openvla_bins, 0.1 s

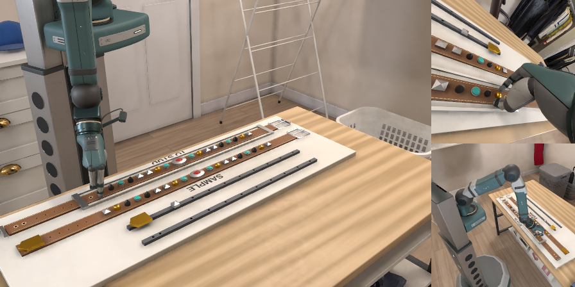R -288 112 1119, 0 89 46, 18 46 -87, 13, tips 15 27 124, 16 66 125, 7 44 71. Base. Camera 1382, 0 -88 -47

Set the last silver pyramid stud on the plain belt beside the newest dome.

128 125 126 128 128 128 35 128 128 128 128 128 128 128 128 128 128 128 128
